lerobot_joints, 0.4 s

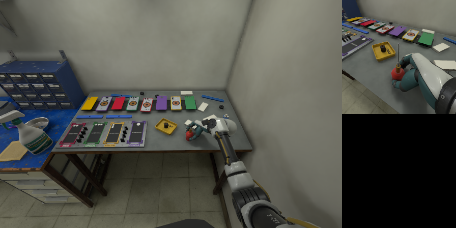R joints 22 18 81 50 -64 5, 566 -241 31, 0 57 -82, 100 0 0, 35, tips 15 22 124, 23 71 125, 6 72 125, -10 40 61, -21 40 55. Torso joints 375. Base. Head -13 42. Camera 84 -23 682, 71 -16 -69, -22 -98 0
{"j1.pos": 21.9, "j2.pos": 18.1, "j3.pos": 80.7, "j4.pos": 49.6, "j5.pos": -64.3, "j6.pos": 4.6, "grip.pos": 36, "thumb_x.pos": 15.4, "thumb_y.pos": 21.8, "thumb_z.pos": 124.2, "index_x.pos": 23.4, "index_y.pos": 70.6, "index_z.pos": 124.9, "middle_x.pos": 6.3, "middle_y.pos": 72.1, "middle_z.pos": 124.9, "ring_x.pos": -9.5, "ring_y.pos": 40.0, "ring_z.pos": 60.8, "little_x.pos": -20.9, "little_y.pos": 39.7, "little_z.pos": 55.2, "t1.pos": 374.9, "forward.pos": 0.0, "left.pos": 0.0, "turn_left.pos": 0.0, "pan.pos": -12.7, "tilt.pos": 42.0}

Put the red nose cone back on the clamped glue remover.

{"j1.pos": 21.9, "j2.pos": 18.9, "j3.pos": 83.5, "j4.pos": 49.4, "j5.pos": -66.1, "j6.pos": 6.8, "grip.pos": 21, "thumb_x.pos": 15.4, "thumb_y.pos": 34.9, "thumb_z.pos": 121.2, "index_x.pos": 22.6, "index_y.pos": 64.4, "index_z.pos": 123.8, "middle_x.pos": 6.2, "middle_y.pos": 64.8, "middle_z.pos": 122.9, "ring_x.pos": -9.5, "ring_y.pos": 41.0, "ring_z.pos": 57.5, "little_x.pos": -21.1, "little_y.pos": 40.6, "little_z.pos": 52.2, "t1.pos": 374.9, "forward.pos": 0.0, "left.pos": 0.0, "turn_left.pos": 0.0, "pan.pos": -12.7, "tilt.pos": 42.0}
